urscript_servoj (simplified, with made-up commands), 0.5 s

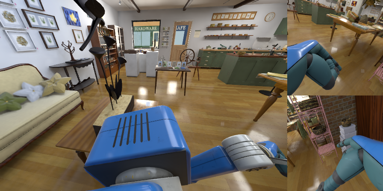R joints 15 10 -2 143 -2 -95 80, 534 -191 203, 65 51 -57, 62 -79 0, 92, tips 20 -27 117, 22 117 119, 6 44 74. L joints 15 10 -3 143 -3 -95 81, 534 182 203, 64 -51 -57, -62 -79 0, 0, tips 21 -44 81, 17 -47 124, 6 -43 74. Torso joints 416. Base. Head 84 30. Camera 62 89 558, 9 86 -50, 99 -10 0
right: servoj([0.2591, 0.1667, -0.0277, 2.4963, -0.0413, -1.6584, 1.3918])
right: rq_move(10)
right: set_thumb([0.020, -0.027, 0.117])
right: set_index([0.022, 0.117, 0.119])
right: set_middle([0.006, 0.044, 0.074])
left: servoj([0.2666, 0.1685, -0.0553, 2.4916, -0.0566, -1.6635, 1.4146])
left: rq_move(255)
left: set_thumb([0.021, -0.044, 0.081])
left: set_index([0.017, -0.047, 0.124])
left: set_middle([0.006, -0.043, 0.074])
set_torso([0.416])
set_base([0.000, 0.000, 0.0000])
set_head([1.4676, 0.5227])

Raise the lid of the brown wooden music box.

right: servoj([0.2584, 0.1666, -0.0277, 2.4984, -0.0412, -1.6588, 1.3917])
right: rq_move(11)
right: set_thumb([0.020, -0.027, 0.116])
right: set_middle([0.006, 0.044, 0.075])
left: servoj([0.2662, 0.1685, -0.0556, 2.4933, -0.0574, -1.6642, 1.4147])
left: set_index([0.017, -0.048, 0.125])
left: set_middle([0.006, -0.043, 0.075])
set_base([0.142, 0.004, 0.1157])
